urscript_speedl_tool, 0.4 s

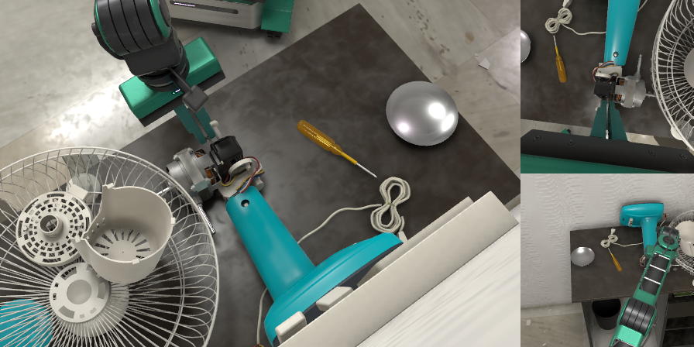R -92 826 374, 20 98 -7, -85 14 -51, 5. Camera 901, 0 94 35, 100 0 0

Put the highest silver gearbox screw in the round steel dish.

speedl(in_tool([0.017, -0.017, -0.083, -0.02, 0.02, -0.01]), a=5)
rq_move(255)
